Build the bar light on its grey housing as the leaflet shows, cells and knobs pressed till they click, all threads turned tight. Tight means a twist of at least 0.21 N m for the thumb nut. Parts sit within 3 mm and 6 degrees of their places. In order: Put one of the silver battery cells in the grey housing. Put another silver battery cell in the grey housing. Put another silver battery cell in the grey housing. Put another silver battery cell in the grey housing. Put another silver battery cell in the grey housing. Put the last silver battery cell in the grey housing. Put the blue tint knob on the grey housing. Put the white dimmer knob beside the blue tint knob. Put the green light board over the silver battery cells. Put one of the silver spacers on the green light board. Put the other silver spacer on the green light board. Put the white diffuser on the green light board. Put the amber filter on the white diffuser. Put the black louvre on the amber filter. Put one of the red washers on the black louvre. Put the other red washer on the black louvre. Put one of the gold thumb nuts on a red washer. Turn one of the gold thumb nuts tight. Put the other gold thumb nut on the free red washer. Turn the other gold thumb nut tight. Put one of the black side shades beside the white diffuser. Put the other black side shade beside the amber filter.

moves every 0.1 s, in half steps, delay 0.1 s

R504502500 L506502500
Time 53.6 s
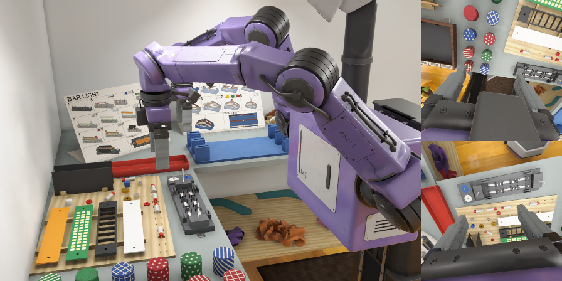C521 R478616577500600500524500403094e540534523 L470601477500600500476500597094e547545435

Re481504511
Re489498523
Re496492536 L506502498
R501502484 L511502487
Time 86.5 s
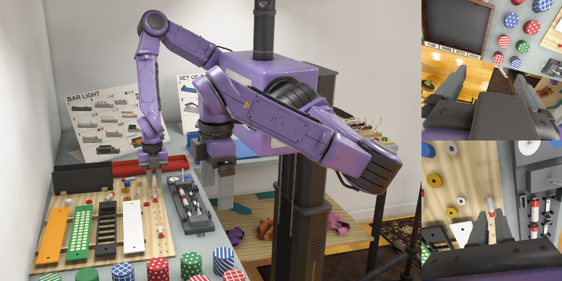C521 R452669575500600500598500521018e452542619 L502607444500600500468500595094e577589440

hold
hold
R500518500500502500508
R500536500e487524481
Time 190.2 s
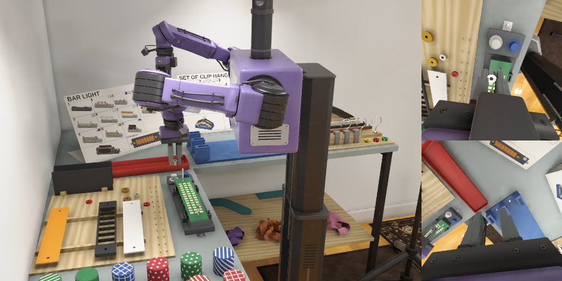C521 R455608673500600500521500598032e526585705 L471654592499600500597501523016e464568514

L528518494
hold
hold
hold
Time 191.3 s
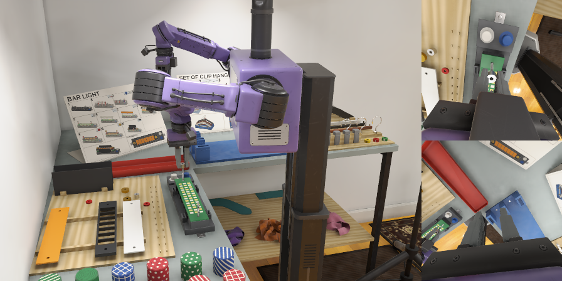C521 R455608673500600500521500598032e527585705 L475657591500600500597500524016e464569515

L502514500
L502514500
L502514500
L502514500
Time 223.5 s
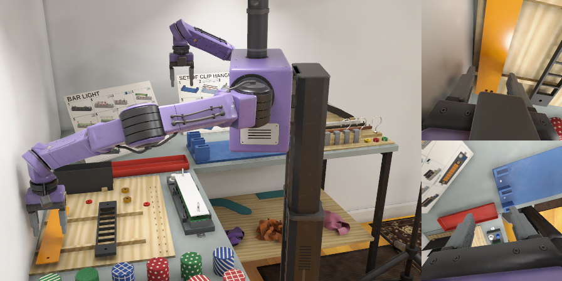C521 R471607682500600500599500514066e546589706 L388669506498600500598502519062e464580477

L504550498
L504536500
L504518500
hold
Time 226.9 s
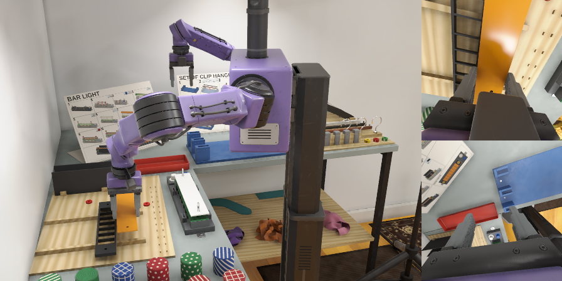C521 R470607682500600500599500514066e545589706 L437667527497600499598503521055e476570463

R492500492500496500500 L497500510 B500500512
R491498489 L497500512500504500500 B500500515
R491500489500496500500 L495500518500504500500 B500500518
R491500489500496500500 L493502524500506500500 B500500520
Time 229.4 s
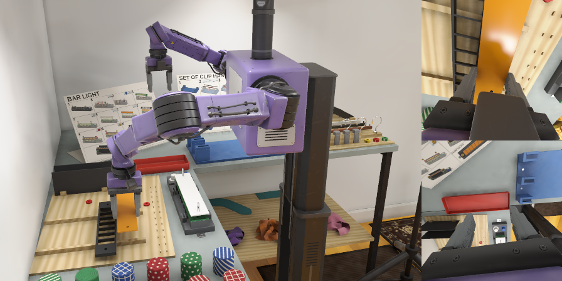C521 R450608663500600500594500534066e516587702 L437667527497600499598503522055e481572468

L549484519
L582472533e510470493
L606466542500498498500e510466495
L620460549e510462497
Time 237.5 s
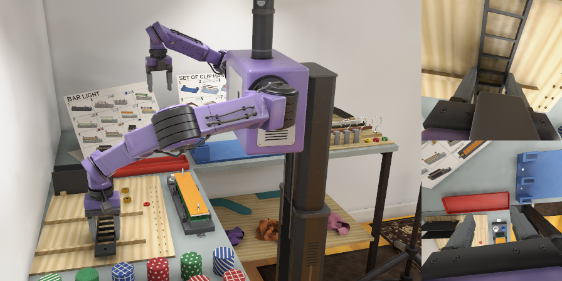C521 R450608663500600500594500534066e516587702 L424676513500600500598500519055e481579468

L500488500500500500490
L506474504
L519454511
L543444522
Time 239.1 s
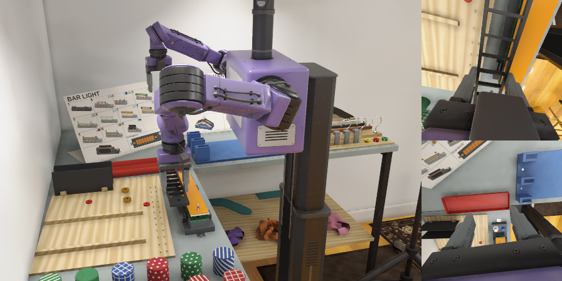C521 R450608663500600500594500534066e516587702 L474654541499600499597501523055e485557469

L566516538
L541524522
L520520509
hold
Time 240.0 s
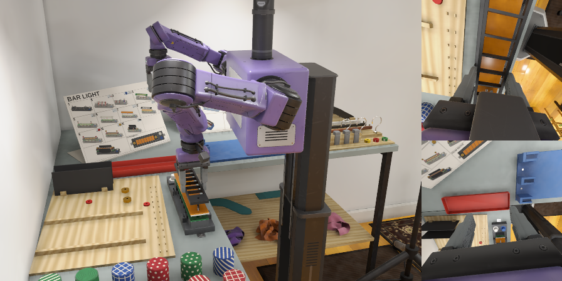C521 R450608663500600500594500534066e516587702 L486657547500600500597500524055e480556477

L500510500
L500512500
L500514500e494514502
Le496512500
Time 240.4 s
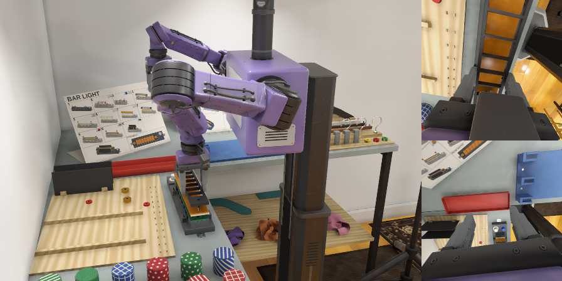C521 R450608663500600500594500534066e516587702 L486659547500600500597500524055e479557478

hold
hold
hold
L500512500
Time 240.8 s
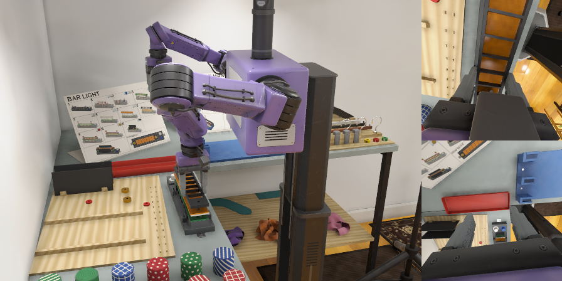C521 R450608663500600500594500534066e516587702 L486660547500600500597500524055e479559478

L500524500
L502528500
L502522500
hold
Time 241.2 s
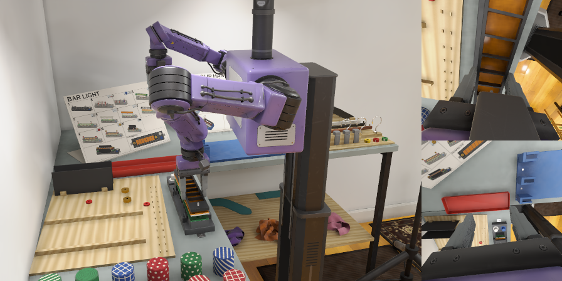C521 R450608663500600500594500534066e516587702 L486663548500600500597500524055e478560479

hold
hold
L500500500
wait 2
L500500500500500500511
hold
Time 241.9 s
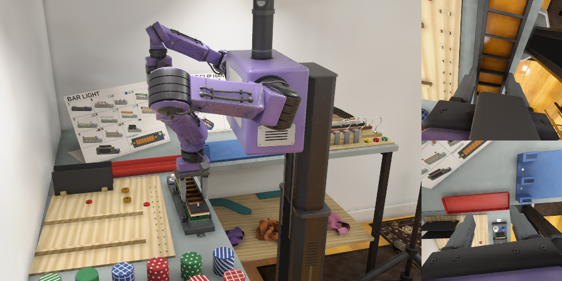C521 R450608663500600500594500534066e516587702 L486664547500600500597500524055e477561479

hold
hold
L494492502500494500500
L486474507500484500500
L467464514500466500500e506478502
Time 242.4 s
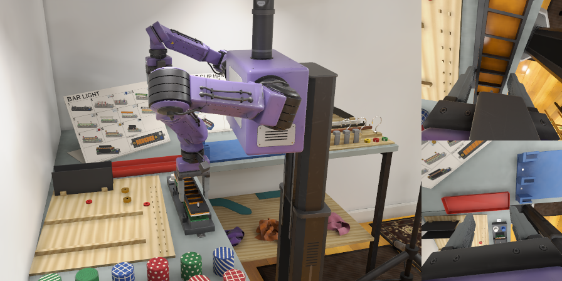C521 R450608663500600500594500534066e516587702 L486664548500600500597500525066e477561479

L451466523500446500500e501480512
L438478529500432500500e495488522
L432490532500426500500e490490532
L430496532500424500500e488494537
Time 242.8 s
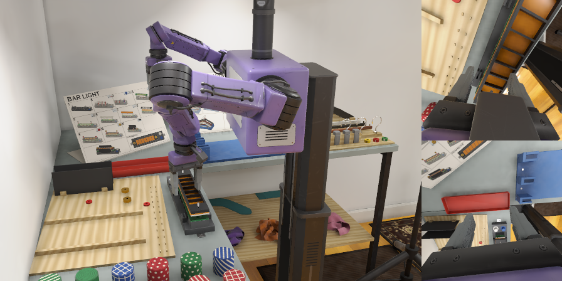C521 R450608663500600500594500534066e516587702 L477659551500600500584500554066e477557482

L430498532500424500500e488494539
L430500532500424500500e488496541
L432502532500424502500e488498543
L432506532500424502500
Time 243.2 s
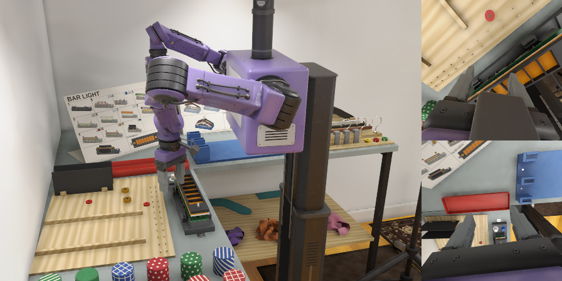C521 R450608663500600501594500534066e516587702 L467659556501600499558500582066e475557487

L432510532502424502500
L430516532502424500500
L430524532502424500500e485520549
L438538529500432500500e485528547
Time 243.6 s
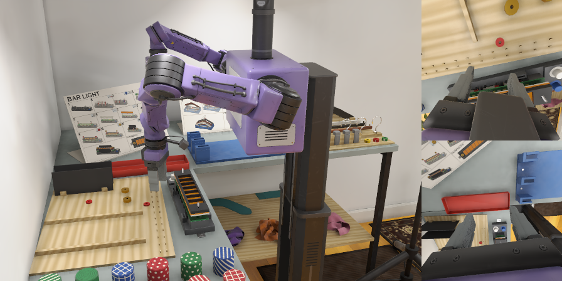C521 R450608663500600501594500534066e516587702 L456660562500600500517500599066e473557495

L453550521500448502500e486536539
L469548514500468502500
L484532507
hold
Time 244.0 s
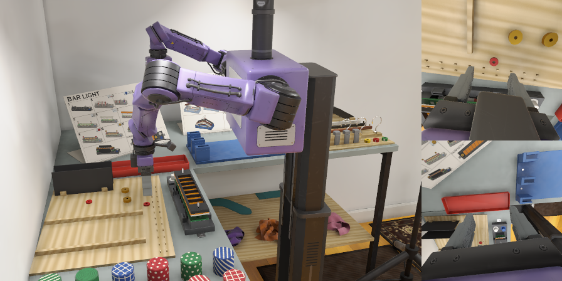C521 R450608663500600500594500534066e516587702 L446668566500600499482501598066e471563504

hold
L502500500500500500500
hold
hold
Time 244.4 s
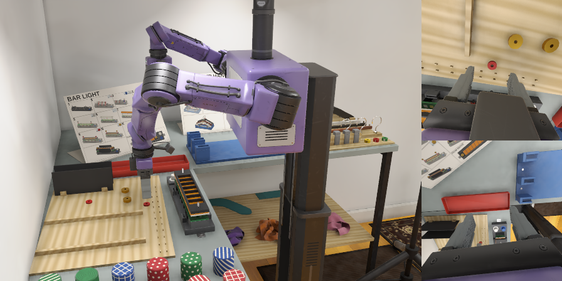C521 R450608663500600500594500534066e516587702 L446669566500600500481500598066e470564504

L498518500500500500468
L498536500
L500552500
L500554500
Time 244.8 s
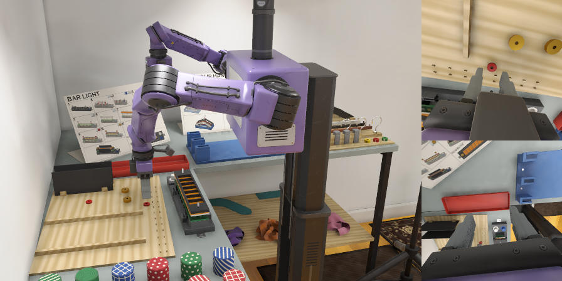C521 R450608663500600500594500534066e516587702 L446673566500600499481501598034e470565505

L500544500e496530506
L500532500
hold
hold
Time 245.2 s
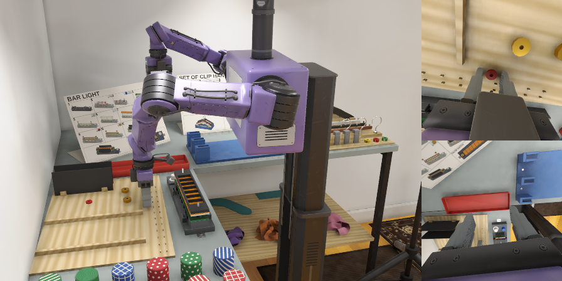C521 R450608663500600500594500534066e516587702 L446680566500600500481500598034e469570507

hold
L500500500
hold
hold
L500500500502500500466
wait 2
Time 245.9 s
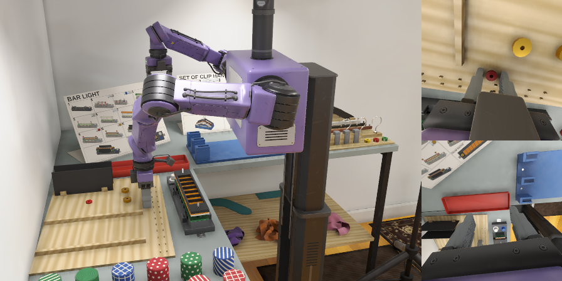C521 R450608663500600500594500534066e516587702 L446680566500600500481500598020e469571507

hold
L500496500
L500488500
L506472502
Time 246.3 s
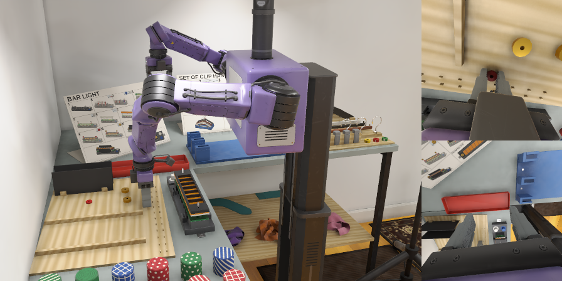C521 R450608663500600500594500534066e516587702 L446680566500600500481500598020e469571506

L515452511
L531438524498498500500e508454506
L550428541e511446517
L567428556500496500500e512446529
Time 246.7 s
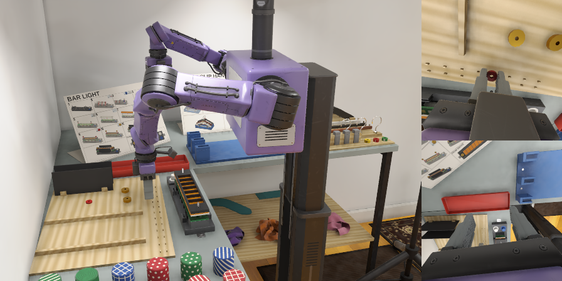C521 R450608663500600500594500534066e516587702 L448672569500600500480500598020e470566506

L577432564500496500500e516444539
L580438569e518448545
L582442569500496500500e519454551
L580450567e519462551
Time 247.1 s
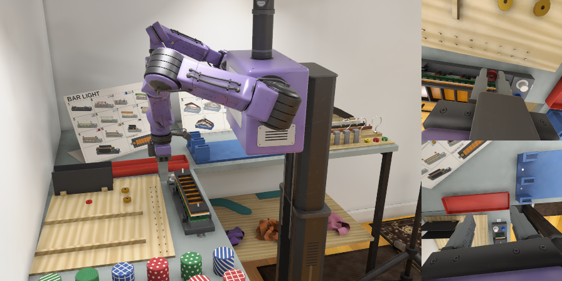C521 R450608663500600500594500534066e516587702 L463660581500600500478500598020e473555514

L573460560500496498500
L561482549
L542504534
L525516521
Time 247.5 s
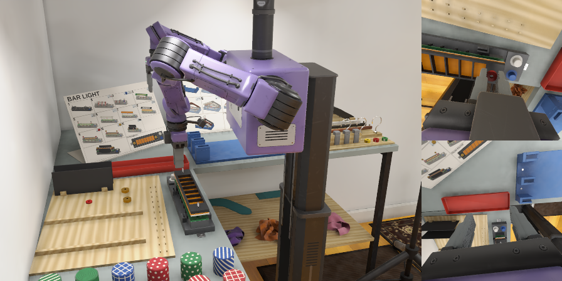C521 R450608663500600500594500534066e516587702 L473655589500600500476500597020e475551520

L511514511
hold
hold
hold
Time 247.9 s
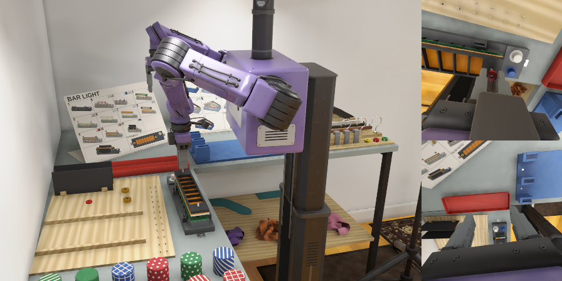C521 R450608663500600500594500534066e516587702 L475657591501600500476500597020e476552524

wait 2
L500502498
L500506500500500502500
L500510500
L500512500
L498512500
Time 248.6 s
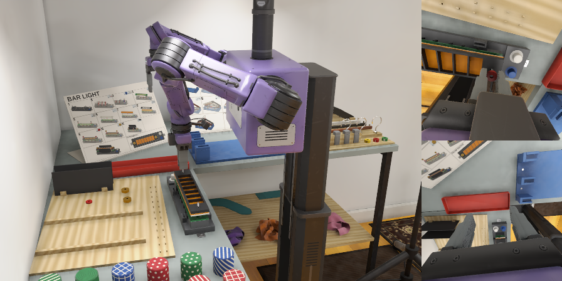C521 R450608663500600500594500534066e516587702 L475658591500600500476500597020e476552525

L498512500
L500512500
L500512498
L502512498e496512502
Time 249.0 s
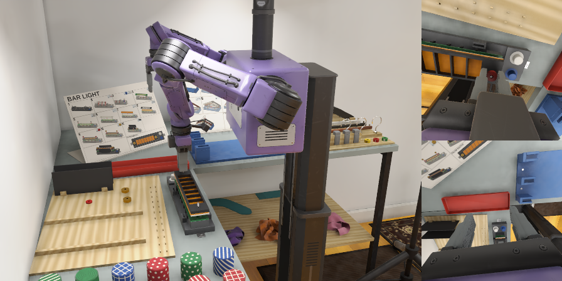C521 R450608663500600500594500534066e516587702 L475660591500600500476500597020e476553525

L500512500
L500510500
L500506500
hold
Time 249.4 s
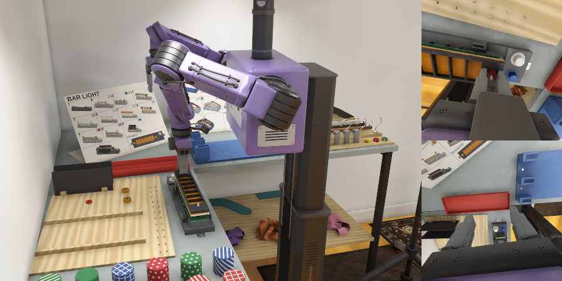C521 R450608663500600500594500534066e516587702 L475662591500600500476500597020e475555526

hold
hold
R500500500500500500468 L500500500498500500512
hold
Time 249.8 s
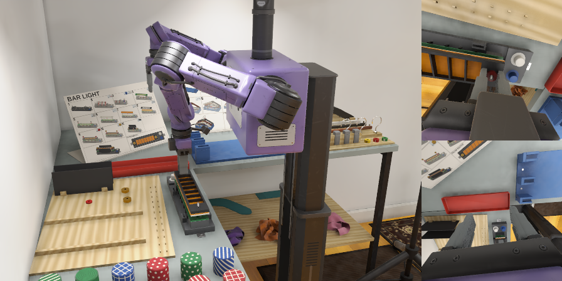C521 R450608663500600500594500534066e516587702 L475662591500600500476500597032e475555526

hold
hold
hold
hold
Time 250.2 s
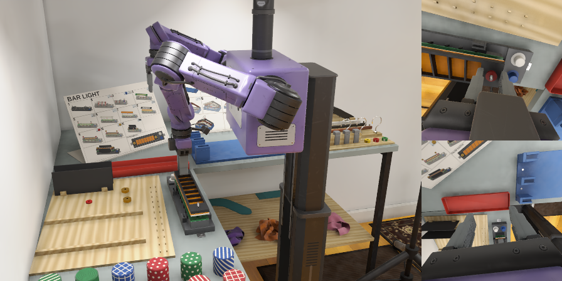C521 R450608663500600500594500534048e516587702 L475662591500600499476501597032e475555526

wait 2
R498500496
R489510481 L500498500
R478520461 L500490496
R462536434 L501470484
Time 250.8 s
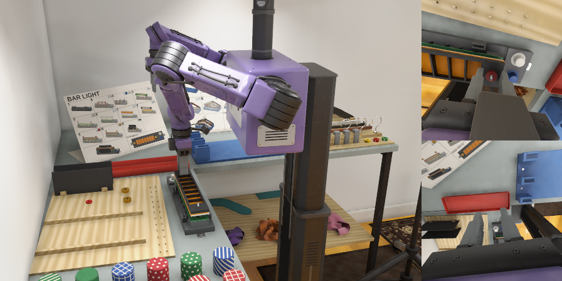C521 R450608663500600500594500534034e515587702 L475662591500600499476501597032e475555526

R451546413 L500450466
R441554399 L502438434e508450424
R438556394 L501438404e512446398
R438558392500498502500 L503442380e519446379
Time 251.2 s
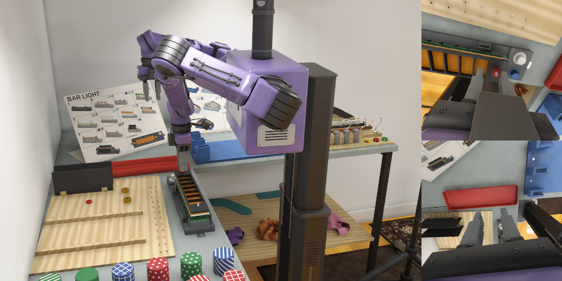C521 R442615650500600501594499534034e507576701 L475656587500600499476501597032e476549521

R436558390 L503448368e529450369
R438560390498498502500 L503452364e540456364
R438560390 L505454364e550464361
R438560392 L503452364e562472359
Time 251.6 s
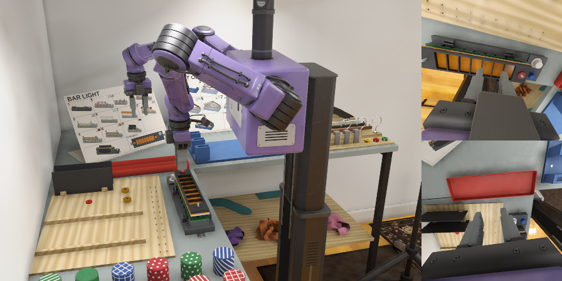C521 R432625633501600502594499534034e490560692 L475646566499600500476500597032e480541500

R438560392 L503452364e576480358
R438558390 L504452362e590490359
R438558390498498502500 L506454362e604502361
R438558390 L506454362e616516366
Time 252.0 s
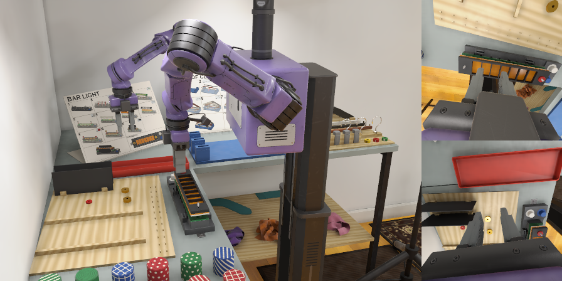C521 R422635615501600501594499535034e473556676 L476638544499600500476500597032e492537476

R438560390 L505454364e627530373
R440560391 L505452364e637546383
R440560391 L505452364e640564396
R440564393 L505452364e638596403
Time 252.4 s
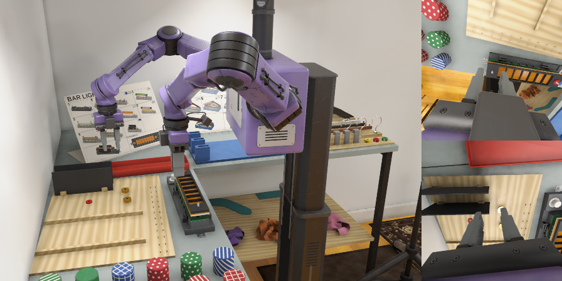C521 R411645597500600501594499535034e460559658 L476630521499600500476500597032e513541453

R442568395 L505454366e625632417
R445576403 L505456366500500498500e614664434
R451584413 L503456364e594666459
R463582436 L502454362e577650480
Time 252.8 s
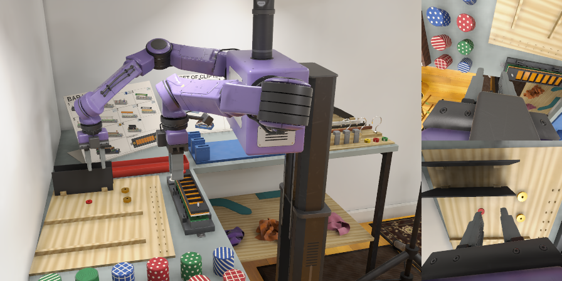C521 R400657578500600501594499535034e452573633 L477621496499600501476499597032e540569436

R476574459498498502500 L504454362e562610495
R489550479 L504454362
L505454364
L505456372
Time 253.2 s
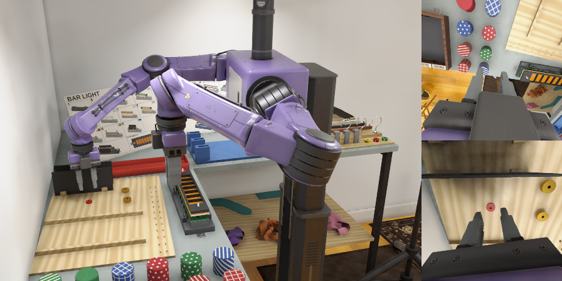C521 R396669571500600500593500536034e452581625 L477613473499600502476498597032e550586436

R500502500 L504462388
L502476424
hold
hold
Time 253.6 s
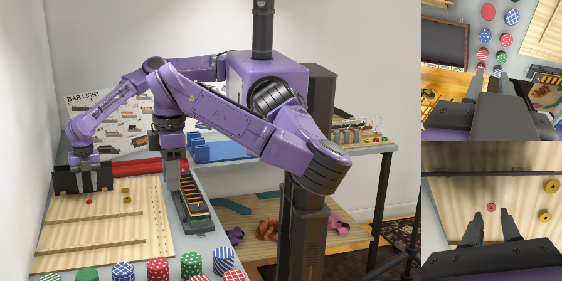C521 R396669571500600500593500536034e452581625 L478608457499600501476499597032e552588437

L500498498
hold
hold
hold
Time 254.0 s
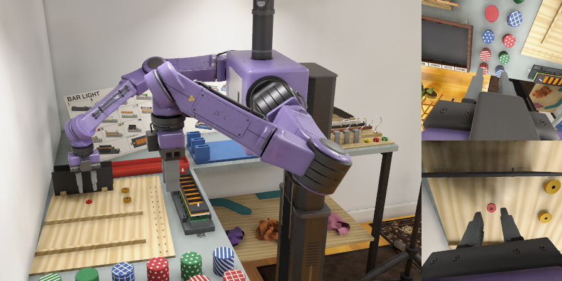C521 R396669571500600500593500536034e452582625 L478607456500600501476499597032e552588437

hold
R496500498
hold
hold
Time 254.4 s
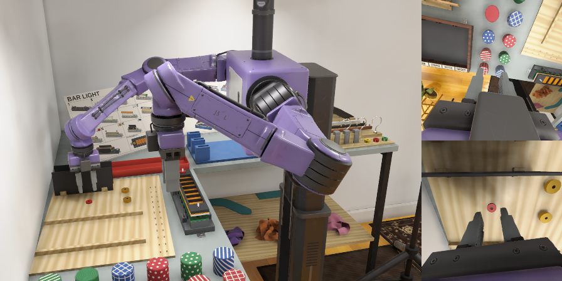C521 R396669571500600500593500536034e452582625 L478607456500600500476500597032e552588437

hold
hold
R502516498
R502534498500502498500
R502550498
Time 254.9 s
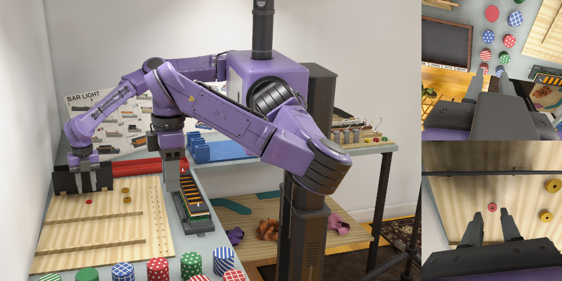C521 R396670571500600500593500536034e452583624 L478607456500600500476500597032e552588437

R500554498
R500546500
R500532500
R500518500
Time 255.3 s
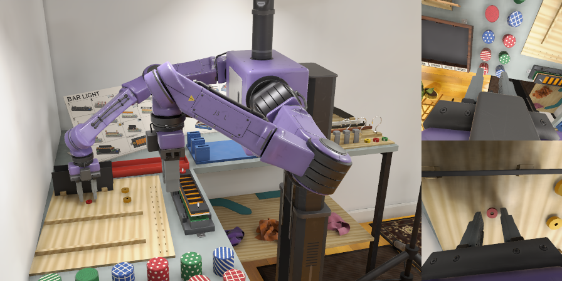C521 R396679570501600500593499535034e453589620 L478607456500600500476500597032e552588437

hold
hold
hold
R500500502500500500466
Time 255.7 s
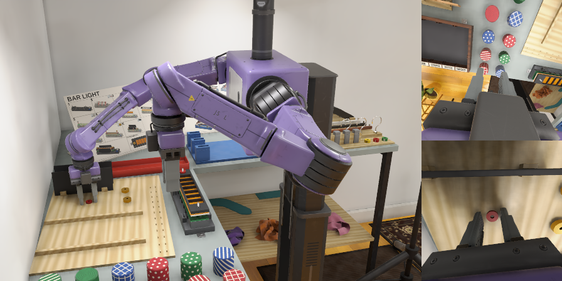C521 R396680570501600500593499535034e453589620 L478607456500600500476500597032e552588437

hold
hold
hold
R500498500
R500492500
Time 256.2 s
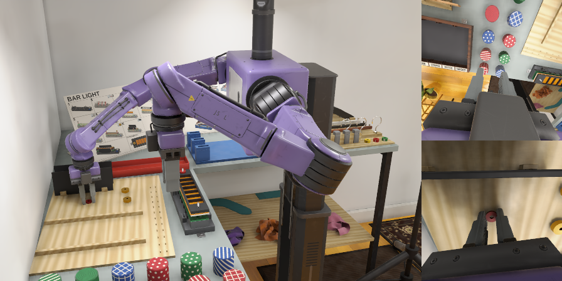C521 R396680571501600500593499535021e453589620 L478607456500600500476500597032e552588437

R502482498
R514464495
R531450488e492456530
R559446475500502500500
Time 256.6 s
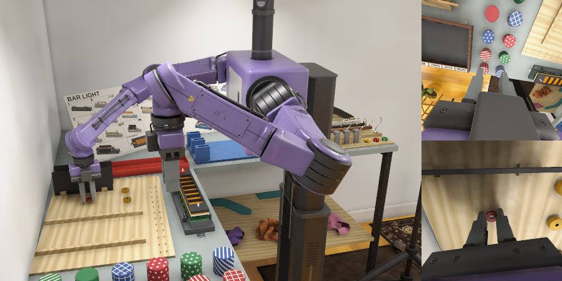C521 R398675570500600500594500535021e453585623 L478607456500600500476500597032e552588437

R584450463
R605458454500504500500
R615466450e502440506
R621472449500504498500e504448498
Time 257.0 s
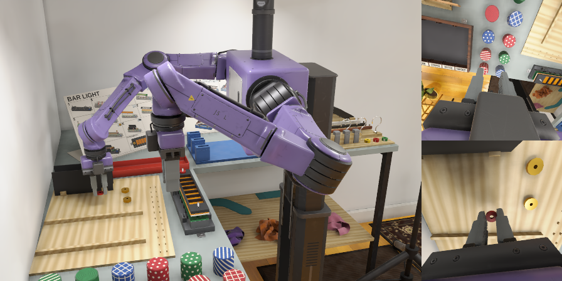C521 R411668564499600500594501534021e452577626 L478607456500600500476500597032e552587437

R623474449500504498500e507450488
R623474447500506498500e509450476
R623472449e512450473
R623472447500504498500e512458465
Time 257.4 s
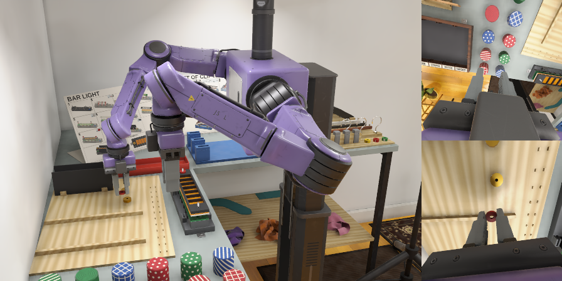C521 R431664555500600500595500532021e453567625 L478607456500600500476500597032e552587437

R621472449500504498500e514460459
R621474447500504500500e519458453
R621474449500504500500e521462447
R623474449500504500500
